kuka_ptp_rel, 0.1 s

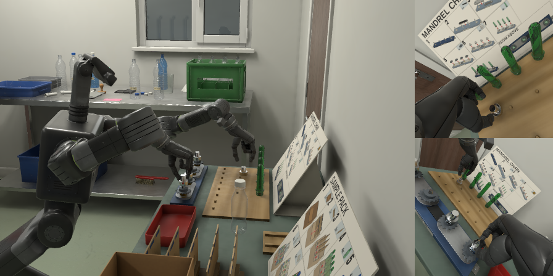R joints 136 39 -106 138 -110 78 -82, 411 -95 949, 11 -1 -99, 99 9 11, 8, tips 17 30 124, 17 59 125, 7 45 63, -10 43 56, -22 41 51. L joints 89 25 -58 77 55 -81 28, 669 124 928, 1 0 -100, -97 26 -1, 24, tips 16 -20 124, 15 -74 125, 6 -43 74, -10 -40 66, -22 -39 59. Torso joints 178. Base. Camera 310 -1473 1475, 13 95 -27, 99 -13 1

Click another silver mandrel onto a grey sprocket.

R: PTP_REL {A1 0.15, A2 0.29, A3 0.09, A4 0.02, A5 0.22, A6 0.00, A7 -0.31}
R: GRIP(0.0)
